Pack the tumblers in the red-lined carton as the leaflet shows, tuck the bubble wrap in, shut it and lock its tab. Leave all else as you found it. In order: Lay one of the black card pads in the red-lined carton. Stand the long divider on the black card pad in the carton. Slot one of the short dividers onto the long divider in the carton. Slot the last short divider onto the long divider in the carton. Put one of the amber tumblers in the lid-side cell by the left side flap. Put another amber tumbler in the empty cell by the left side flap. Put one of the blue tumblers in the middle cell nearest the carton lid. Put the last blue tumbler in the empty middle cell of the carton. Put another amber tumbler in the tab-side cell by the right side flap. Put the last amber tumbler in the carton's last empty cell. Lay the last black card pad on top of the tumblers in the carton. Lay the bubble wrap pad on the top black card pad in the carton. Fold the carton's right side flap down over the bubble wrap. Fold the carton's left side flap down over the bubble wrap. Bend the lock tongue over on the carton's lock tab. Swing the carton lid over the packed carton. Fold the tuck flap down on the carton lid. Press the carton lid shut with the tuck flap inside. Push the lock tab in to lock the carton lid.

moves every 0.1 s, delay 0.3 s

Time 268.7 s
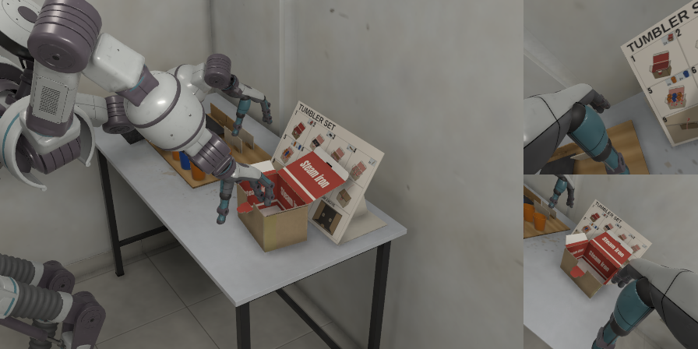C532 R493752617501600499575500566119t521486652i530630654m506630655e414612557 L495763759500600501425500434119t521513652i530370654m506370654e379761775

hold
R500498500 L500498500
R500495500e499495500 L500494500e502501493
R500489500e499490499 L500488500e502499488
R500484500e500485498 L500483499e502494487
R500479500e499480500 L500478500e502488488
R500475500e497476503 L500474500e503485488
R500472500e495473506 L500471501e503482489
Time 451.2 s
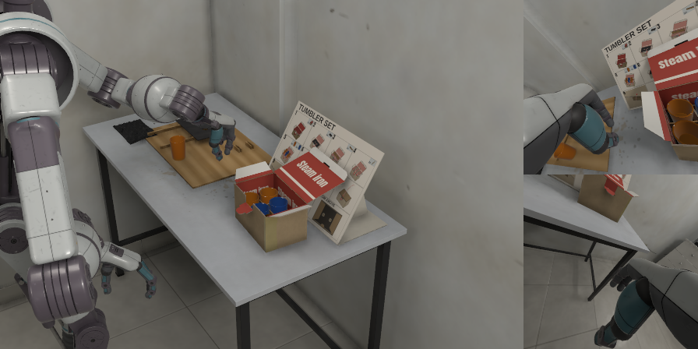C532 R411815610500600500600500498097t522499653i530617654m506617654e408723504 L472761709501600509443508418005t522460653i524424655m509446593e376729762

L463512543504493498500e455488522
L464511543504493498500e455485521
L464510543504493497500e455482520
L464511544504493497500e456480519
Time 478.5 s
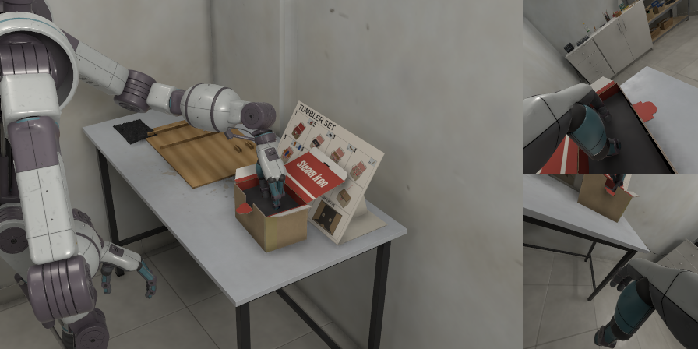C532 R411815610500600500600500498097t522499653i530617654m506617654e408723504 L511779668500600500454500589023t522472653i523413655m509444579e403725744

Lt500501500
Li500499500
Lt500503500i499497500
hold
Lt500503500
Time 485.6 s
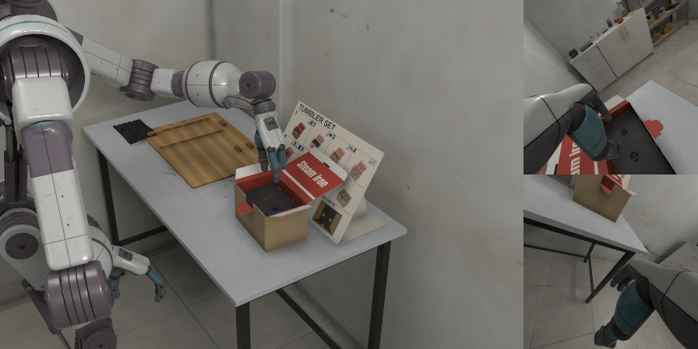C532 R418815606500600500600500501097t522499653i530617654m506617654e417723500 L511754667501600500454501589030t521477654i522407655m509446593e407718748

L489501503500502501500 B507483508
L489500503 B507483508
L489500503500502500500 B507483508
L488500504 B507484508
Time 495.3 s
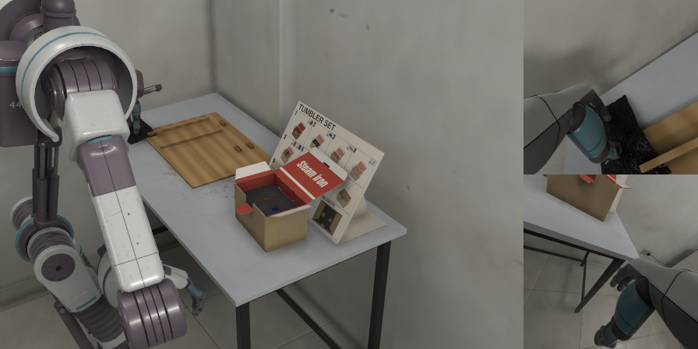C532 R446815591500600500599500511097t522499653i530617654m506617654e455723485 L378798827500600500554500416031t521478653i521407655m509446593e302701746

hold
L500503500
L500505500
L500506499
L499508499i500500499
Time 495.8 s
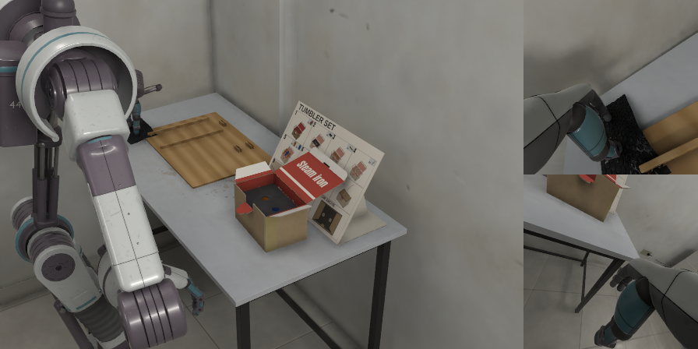C532 R446815591500600500599500510097t522499653i530617654m506617654e455723485 L378798827500600500554500416030t521477654i521407655m509446593e302701746

L500501500t501500500i500501499
hold
L500501501
Li500500501
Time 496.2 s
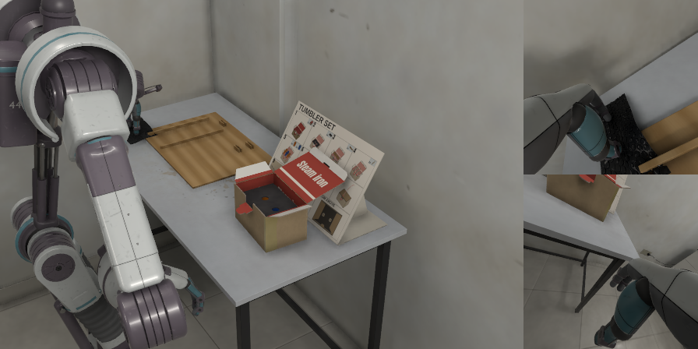C532 R446815591500600500599500510097t522499653i530617654m506617654e455723485 L378798827500600500554500416030t521477653i522406654m509446593e302701746

hold
hold
Lt500496500i500502500
Lt500495500i500505500
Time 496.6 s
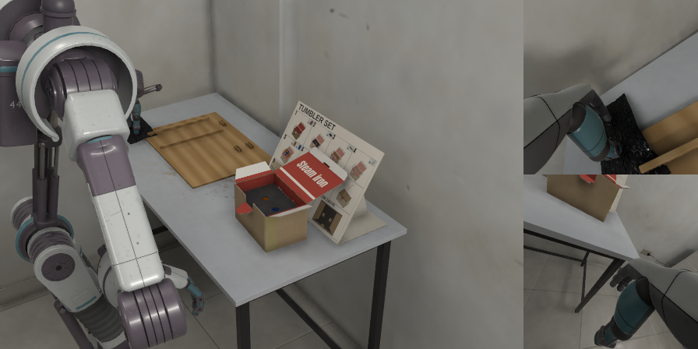C532 R446815591500600500599500510097t522499653i530617654m506617654e455723485 L378798827500600500554500416030t521477653i522407654m509446593e302701746

Lt500494500
Lt500495500i501505500
Lt500495500i501505500
Lt500495500i501505500
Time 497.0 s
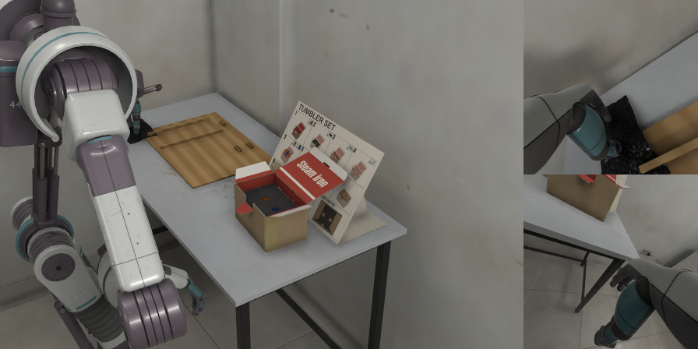C532 R446815591500600500599500510097t522499653i530617654m506617654e455723485 L378798827500600500554500416027t521475654i522409655m509446593e302701746

Lt500494500i500505500
Lt500494500i500505500
Lt500494499i500505500
Lt500493499i501505500
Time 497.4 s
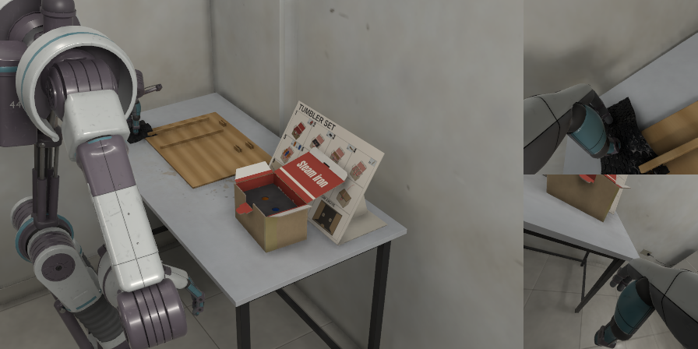C532 R446815591500600500599500510097t522499653i530617654m506617654e455723485 L378798827500600500554500416020t521471654i523414655m509446593e302701746

L499501500t500493499i501505500
Li501505500
Lt500495500i500505500
Lt500495500i500505500
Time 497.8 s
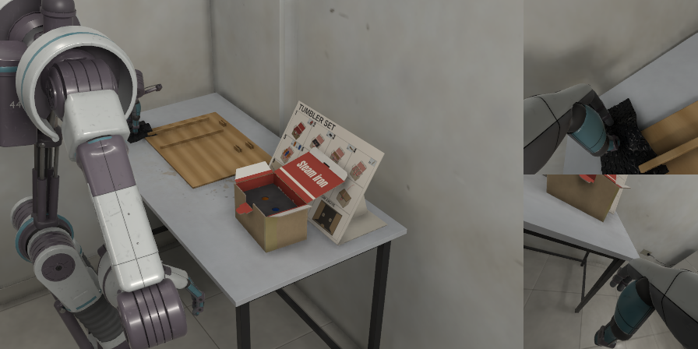C532 R446815591500600500599500510097t522499653i530617654m506617654e455723485 L378798827500600500554500416011t521465653i523421655m509446593e302701746

Lt500494500i500505500
Lt500493499i501506500
Lt500498499i501506500
Lt500498499i501507499
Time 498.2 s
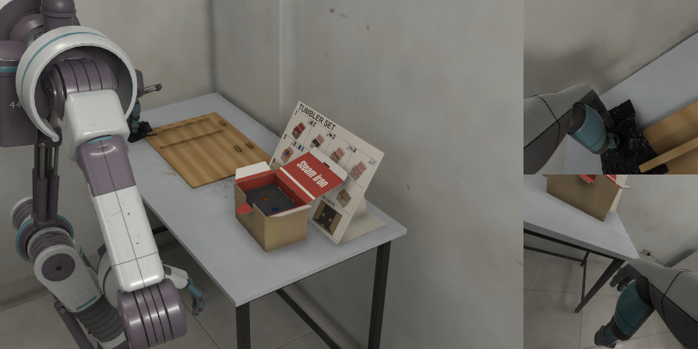C532 R446815591500600500599500510097t522499653i530617654m506617654e455723485 L378798827500600500554500416006t521462654i524426655m509446593e302701746

Li501508499
Li501507498
Li501506498
Lt501493498i500503499
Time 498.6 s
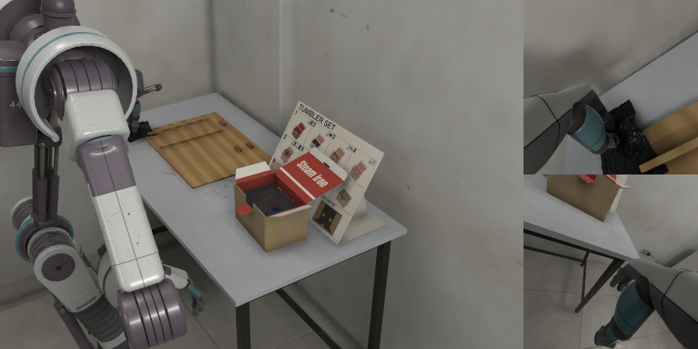C532 R446815591500600500599500511097t522499653i530617654m506617654e455723485 L378798827500600500554500416003t521463654i525432656m509446593e302701746

Lt501487497i501507498m500500497
Lt502481495i502514495m500501496
Lt502480494i503516494m500500496
Lt502480494i503516494m500500496
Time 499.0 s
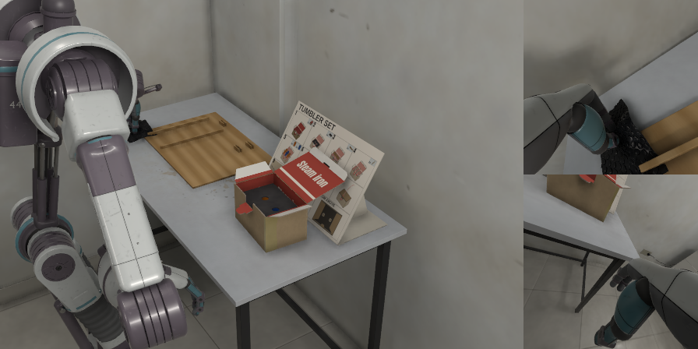C532 R446815591500600500599500510097t522499653i530617654m506617654e455723485 L378798827500600499554500416000t521461653i525436655m509446593e302701746

Lm500500496
Lt502479494m500500496
Lt502477494i502517493m500500496
L500500500m500500496
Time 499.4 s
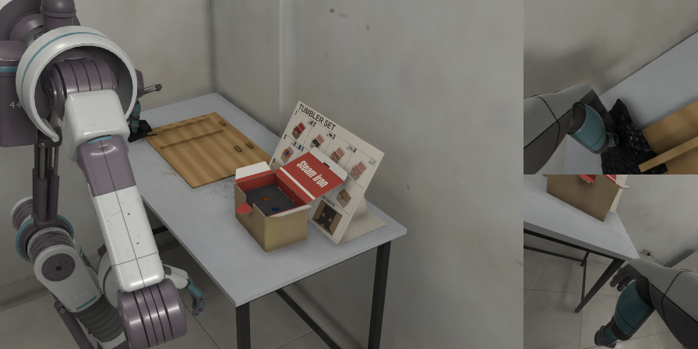C532 R446815591500600500599500510097t522499653i530617654m506617654e455723485 L378798827500600499554499416000t521460653i526438654m509446587e302701746

L499499501i503518492m500500496
L497497501m500499497
L496496502t503478493m500499498
L496495502m500498498
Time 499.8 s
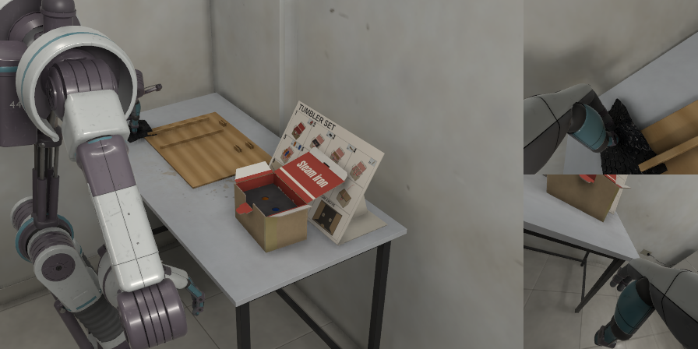C532 R446815591500600500599500510097t522499653i530617654m506617654e455723485 L379798827500600499554499416000t520459654i525437655m509446582e302701746

L495496502
L494497502
L494499503
L494499503
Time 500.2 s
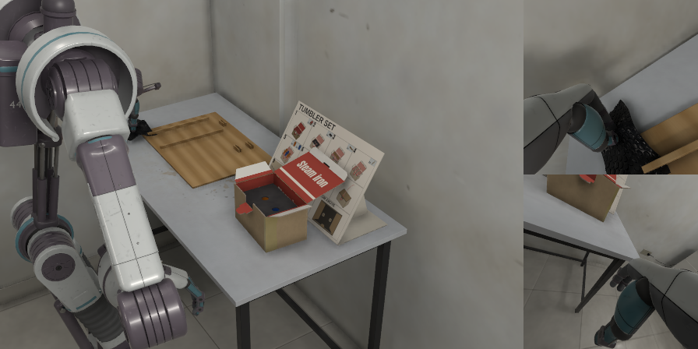C532 R446815591500600500599500510097t522499653i530617654m506617654e455723485 L377796827500600500553500415000t520458654i525436655m509444579e301700746

L494499503
L493499502
L493499502
L494499502
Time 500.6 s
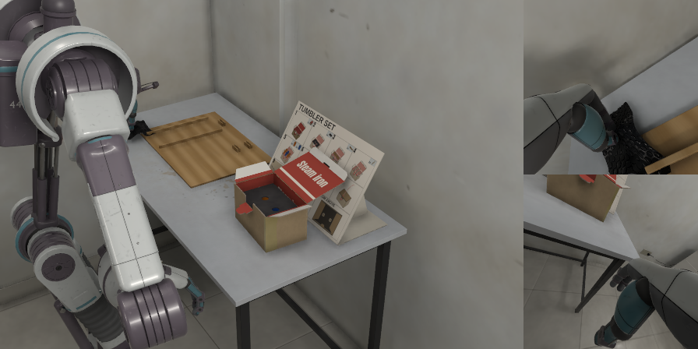C532 R446815591500600500599500510097t522499653i530617654m506617654e455723485 L375795828500600500553500415000t520458654i525436655m509444578e300698746

L495499503
L494500502
L493499502
L494499502
